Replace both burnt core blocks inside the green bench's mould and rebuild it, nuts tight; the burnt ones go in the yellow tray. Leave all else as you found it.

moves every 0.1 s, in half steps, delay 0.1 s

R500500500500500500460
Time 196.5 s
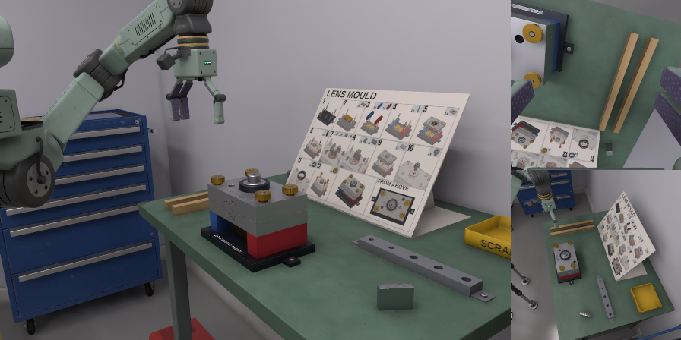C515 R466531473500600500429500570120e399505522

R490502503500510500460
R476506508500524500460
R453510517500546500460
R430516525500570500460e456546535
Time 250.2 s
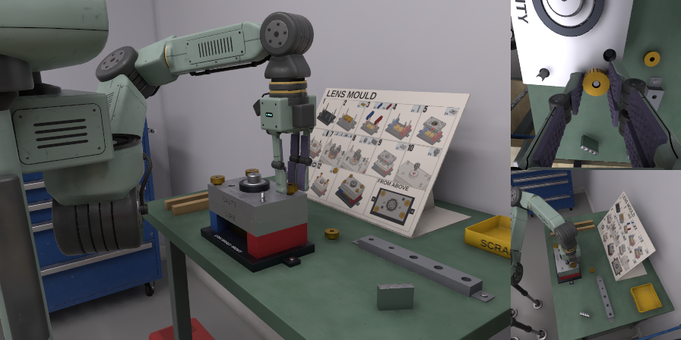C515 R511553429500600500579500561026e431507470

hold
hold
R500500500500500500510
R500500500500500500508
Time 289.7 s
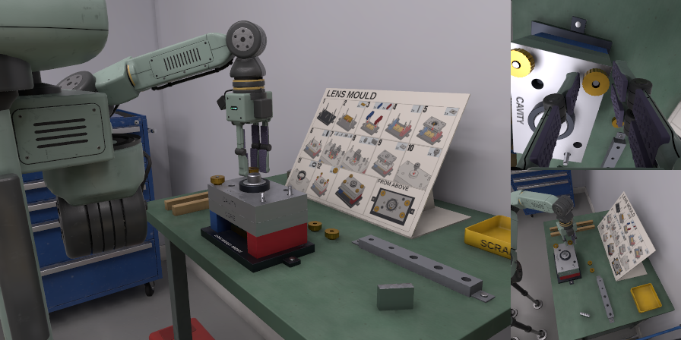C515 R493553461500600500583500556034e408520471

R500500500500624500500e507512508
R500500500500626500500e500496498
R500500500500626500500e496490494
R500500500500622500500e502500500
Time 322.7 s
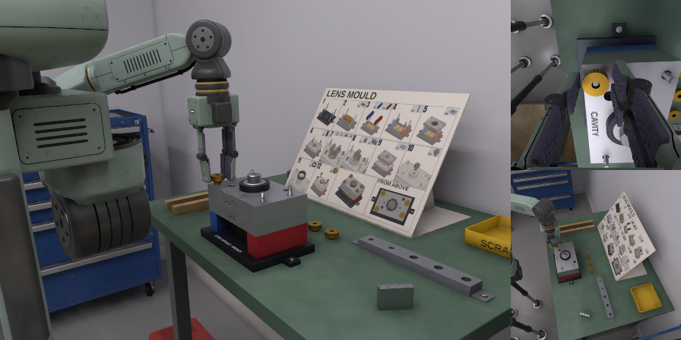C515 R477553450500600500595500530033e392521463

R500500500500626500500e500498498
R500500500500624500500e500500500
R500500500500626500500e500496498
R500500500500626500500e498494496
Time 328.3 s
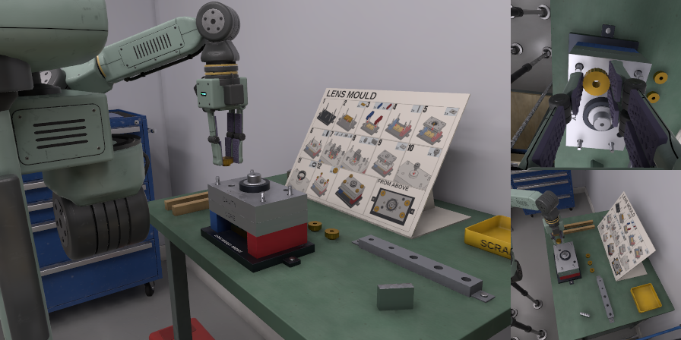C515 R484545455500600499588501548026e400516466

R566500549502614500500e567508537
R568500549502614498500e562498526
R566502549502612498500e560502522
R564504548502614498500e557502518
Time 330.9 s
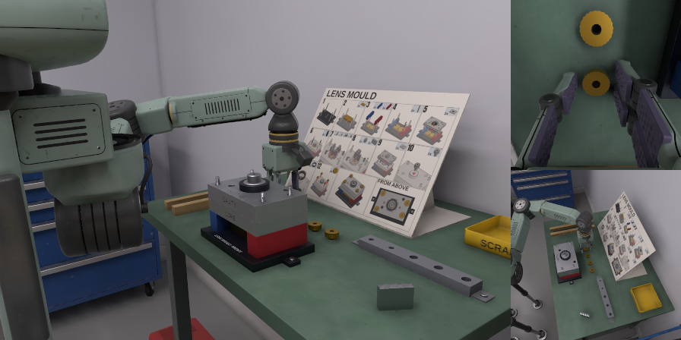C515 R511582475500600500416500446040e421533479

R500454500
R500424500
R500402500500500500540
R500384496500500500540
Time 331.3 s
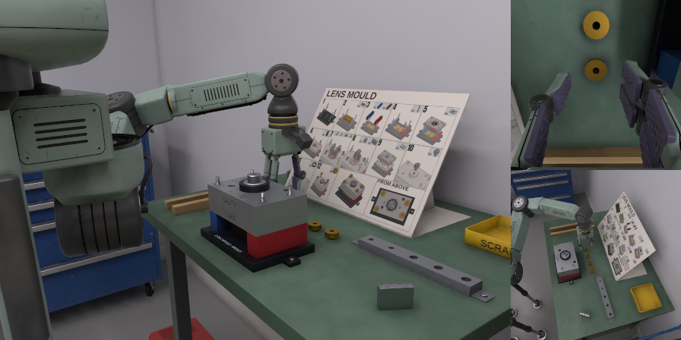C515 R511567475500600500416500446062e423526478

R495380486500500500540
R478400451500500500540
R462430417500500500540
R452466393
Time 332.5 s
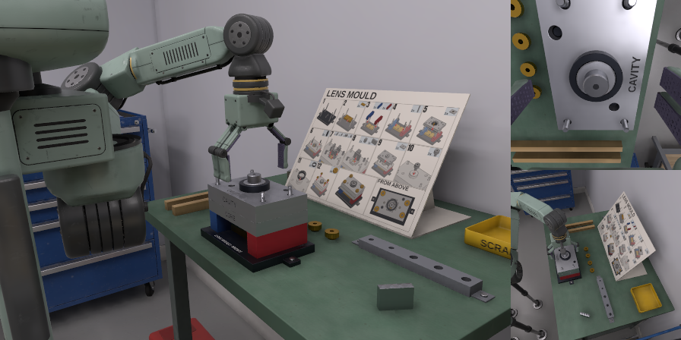C515 R495552440500600500416500446120e413514470

hold
R500518500
R500536500
R500546500
R500544500
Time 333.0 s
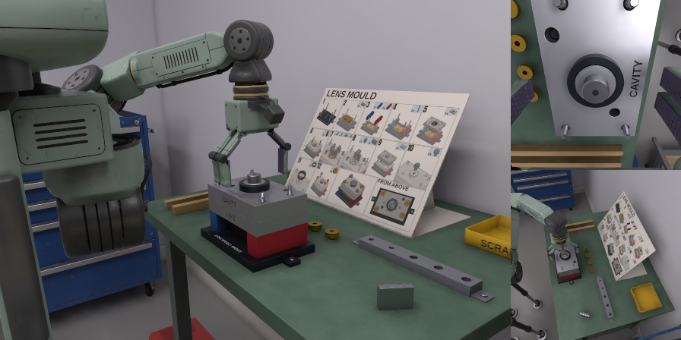C515 R495557440500600500416500446120e412517471

R500540500
R500530500
R500518500
hold
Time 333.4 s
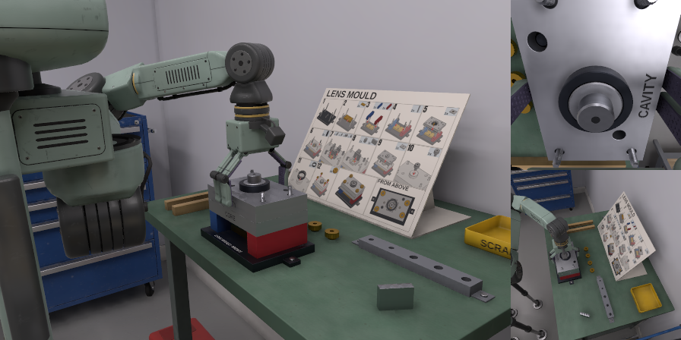C515 R495565440500600500416500446120e412520472

hold
R500500500500500500460
R500500500500500500460
R500500500500500500460
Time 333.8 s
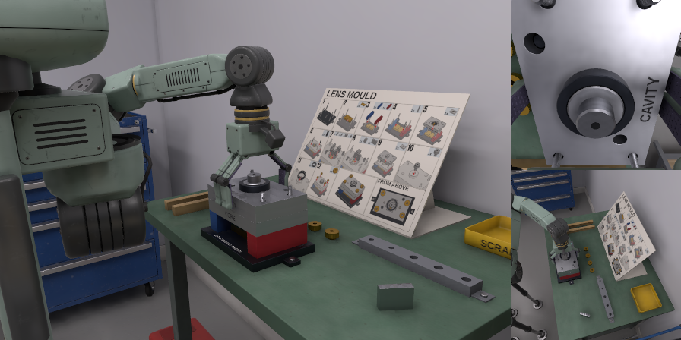C515 R495565440500600500416500446117e412520472

R500500500500500500460
R500500500500500500490
R500500500500500500490
R500500500500500500490
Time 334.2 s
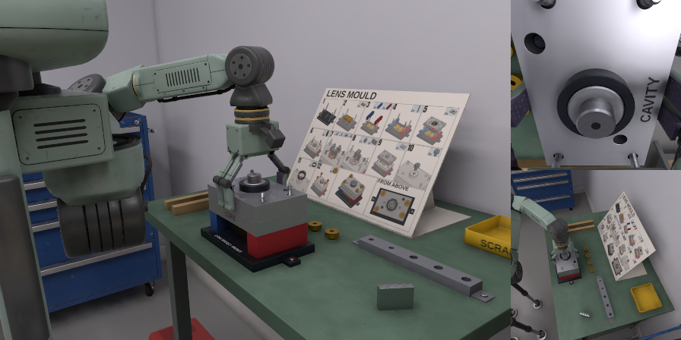C515 R495565440500600500416500446110e412520472

hold
hold
hold
R500488500
R500476500
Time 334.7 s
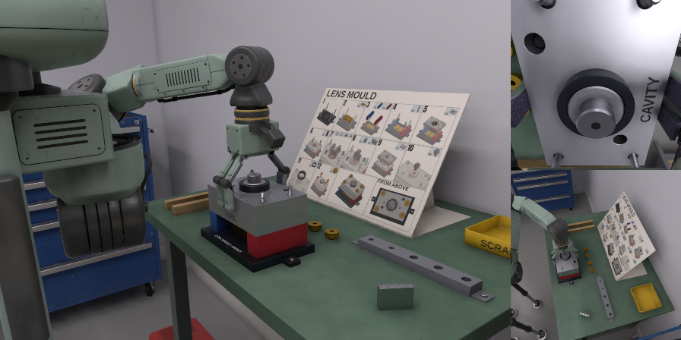C515 R495565440500600500416500446110e412520472

R502456500
R500438500
R500416502
R496414504e503466486
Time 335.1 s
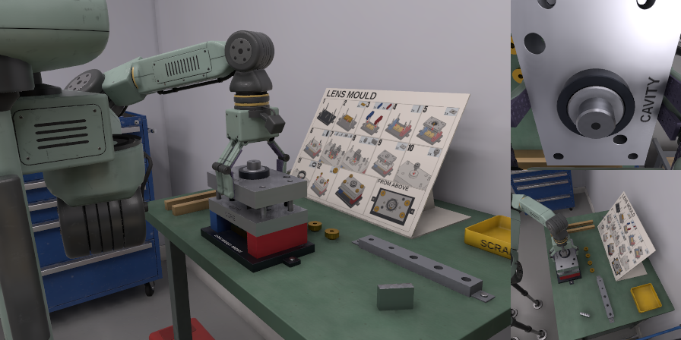C515 R495554440500600500416500446110e413516471

R487430521e487482489
R475452544e475504494
R461472571e456524495
R452486586e441520484
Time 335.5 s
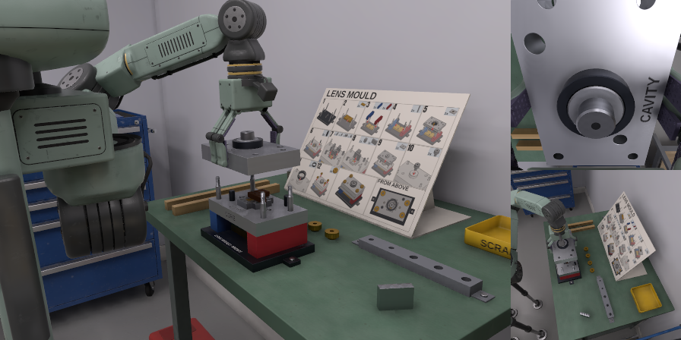C515 R490545448500600500416500446110e408516469

R447492594e434512475
R447490596e437496466
R447492594e447492466
R447492594e458498473
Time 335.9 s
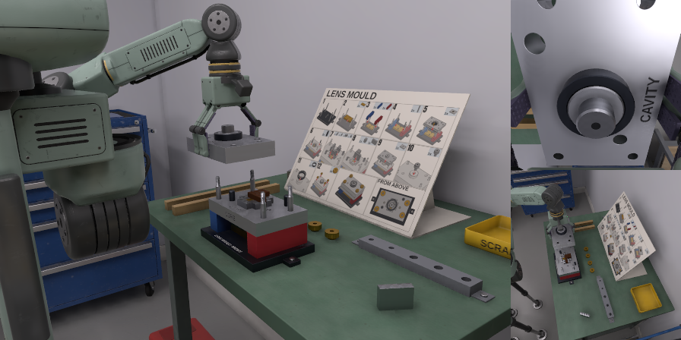C515 R479545469500600500416500446110e395518464

R447492594e464490471
R445492596e472492476
R447502594e479502485
R452518588e481496483
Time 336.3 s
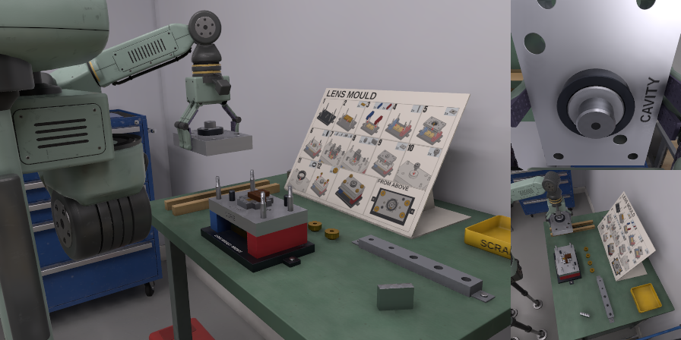C515 R468546488500600500416500446110e389519460

R459544573e481504487
R470566552e480524495
R486582525e480540503
R495586508e482540503
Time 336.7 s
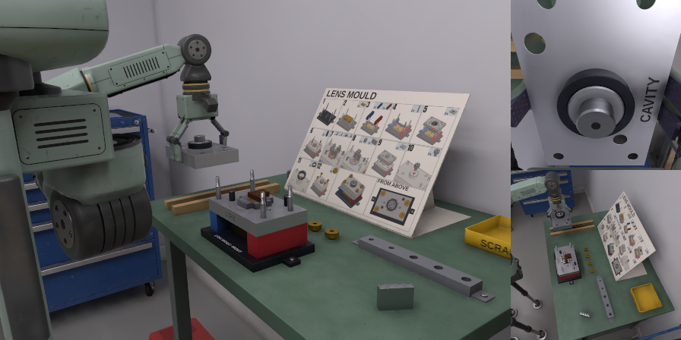C515 R462560500500600500416500446110e385524459

R500580500e486536503
R502566498500500500500e490530503
R502542498e494522502
R500524498e496516502
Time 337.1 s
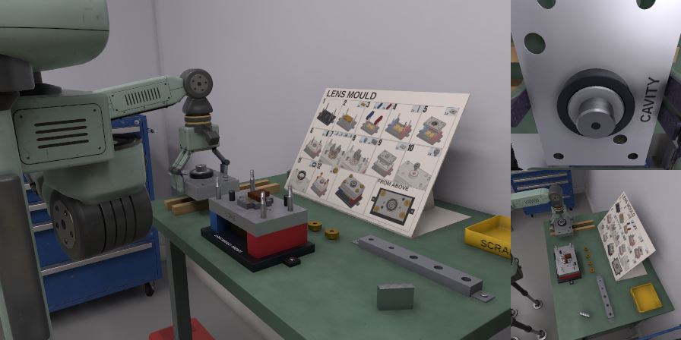C515 R462577500500600500416500446110e383531460

R500510498e498510502
R500508498e498504500
Re500500500
hold
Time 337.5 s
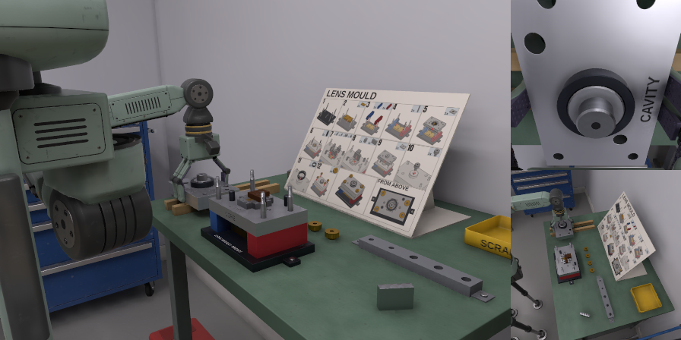C515 R462579500500600500416500446110e382533460

R500496500
hold
R500490500
hold
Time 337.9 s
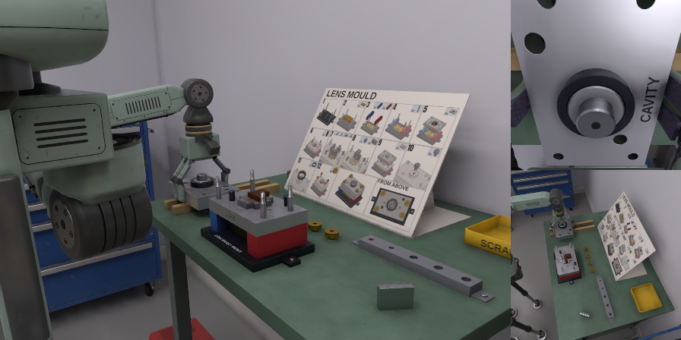C515 R462579500500600500416500446110e382533460

hold
hold
R500500498500500500510
hold
hold
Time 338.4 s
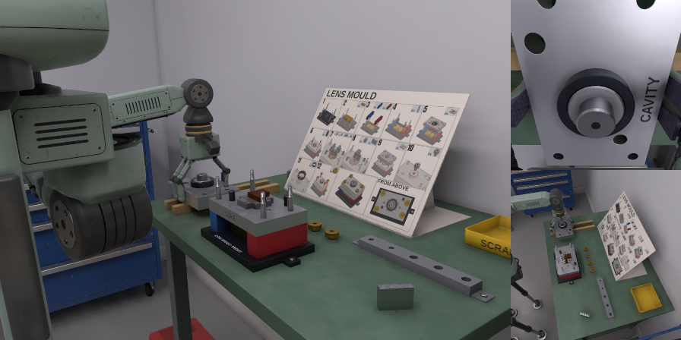C515 R462579500500600500416501446113e382533460

hold
R500500500
R500484500
R500464498
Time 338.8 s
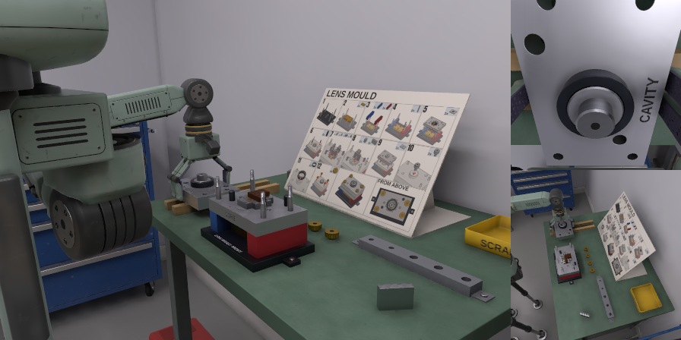C515 R462579500500600500416500446120e382533460

R509442481
R521430460
R537426435
R548428414500500500460
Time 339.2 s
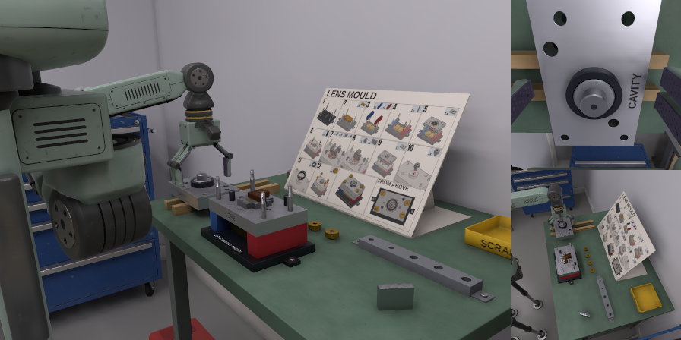C515 R465567495500600500416500446120e384525459

R555428404500500500460
R557430400498500500460
R557442398498500500460e545472519
R562452391498502500460e557488534
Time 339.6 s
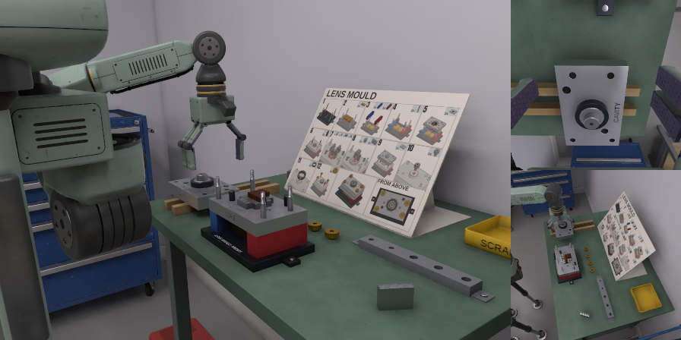C515 R476552475500600501416500446106e392515460

R564472387498502500460e567500543
R566488385498500500460e575492539
R564500385498500500460e581486532
R560506391498500500460e582482526
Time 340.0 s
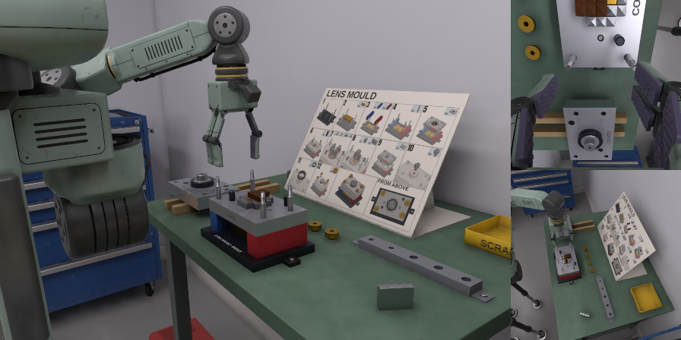C515 R489547451500600501416500446069e407513467

R544514419498500498460e572504529
R530522448498500498464e550512524
R514518477
R505510492
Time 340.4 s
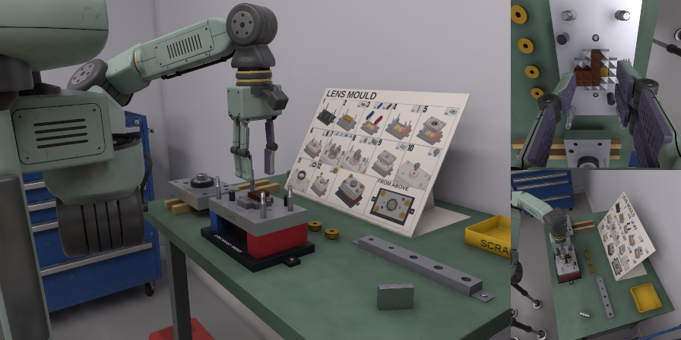C515 R497550436500600501416500446033e418513471

hold
R500500500498500500500
hold
R500510500
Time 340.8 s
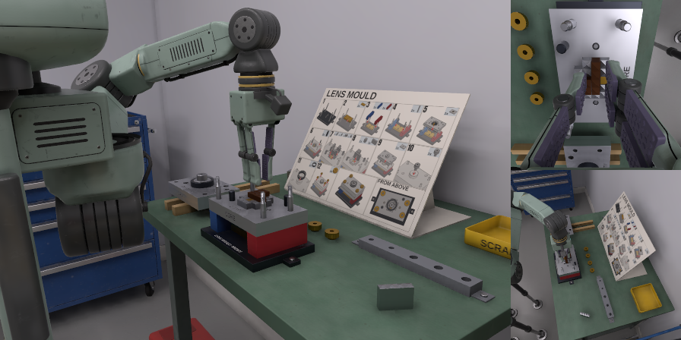C515 R497550436500600500416500446020e418513471

R502524500
R502532500
R500530500
R498526500
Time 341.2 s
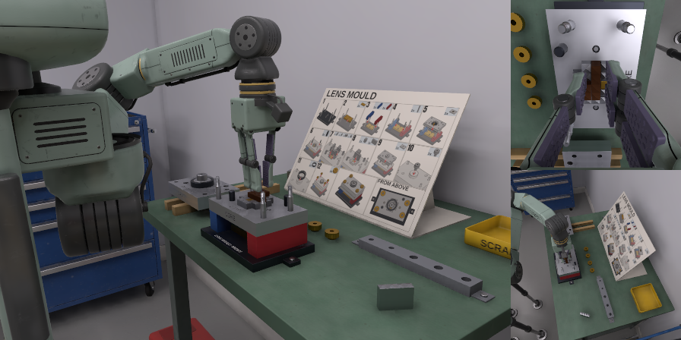C515 R498555436500600500416500446020e418516472

R500522500
R500514500
hold
hold
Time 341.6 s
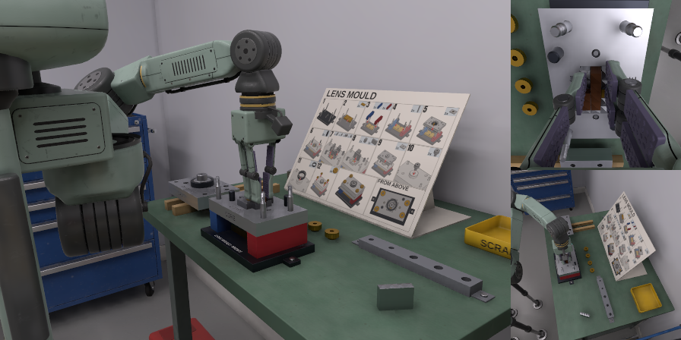C515 R497559436500600500416500446020e417517473

R500500500500500500480
hold
hold
hold
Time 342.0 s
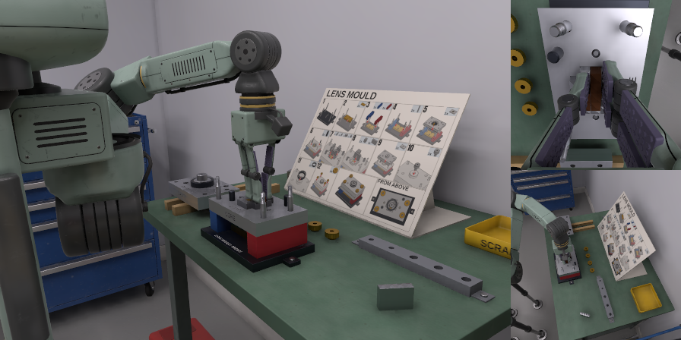C515 R497559436500600500416500446011e417517473

hold
hold
hold
hold
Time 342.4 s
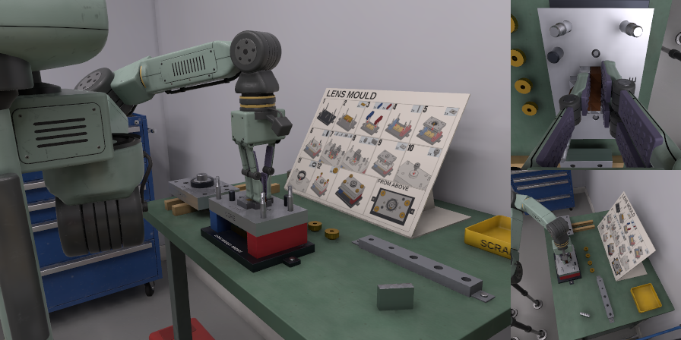C515 R497559436500600500416500446011e417517473

hold
hold
hold
R500500502
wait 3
R500478500
R500458500
R500440500
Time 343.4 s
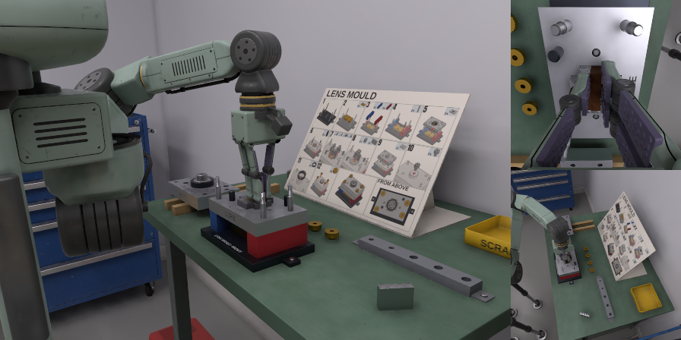C515 R497556436500600500416500446011e417515472

R504438500
R532438496
R564448491
R599468489e606474502
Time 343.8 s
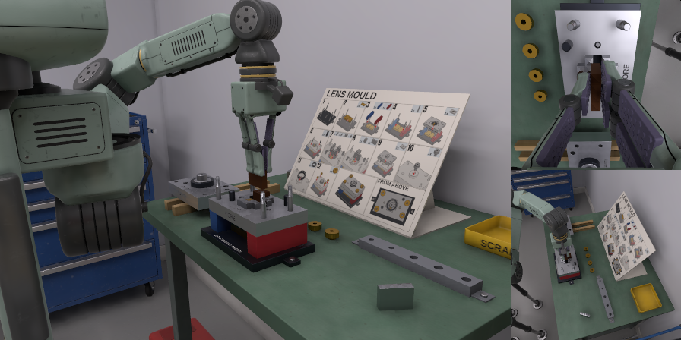C515 R502544436500600500416500446011e425508470

R621490485e627490505
R633506484e637502502
R631516484502498498500e634518498
R629526485e624522489
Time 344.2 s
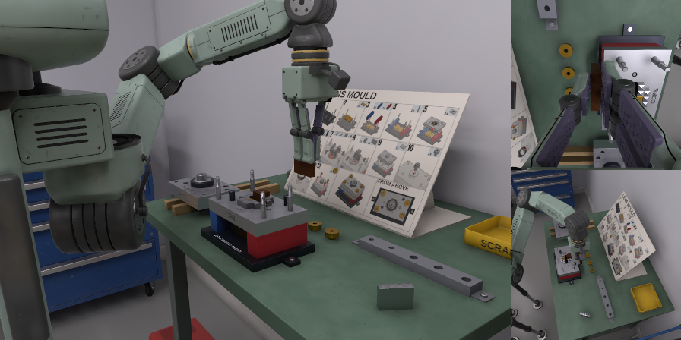C515 R526542433498600499416498446011e453508471

R631534484
R629536485
R625538485
R627540485
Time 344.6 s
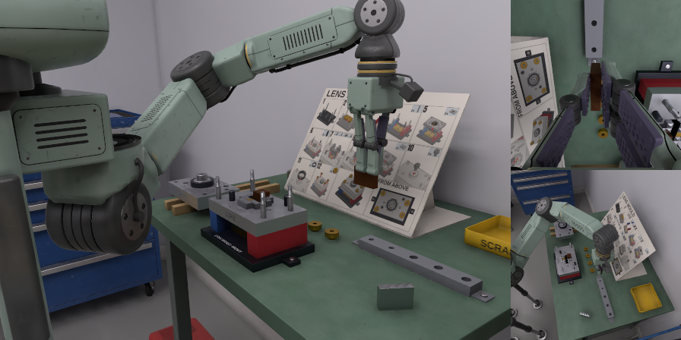C515 R553548429498600500416498445011e477512464

R631540484
R629538485
R625538485502498496500
R625540485
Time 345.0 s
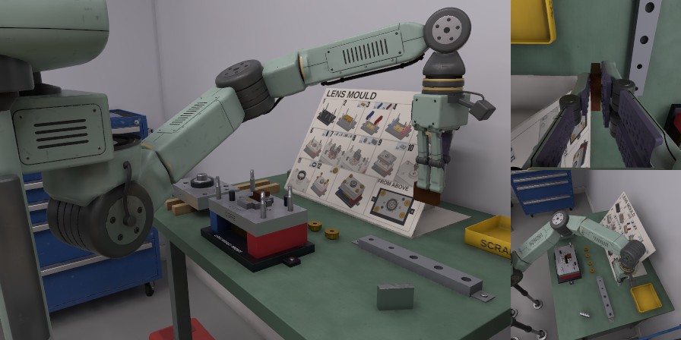C515 R580556426498600499416498445011e500518451

R615538486
R591528489
R562518494
R530508500
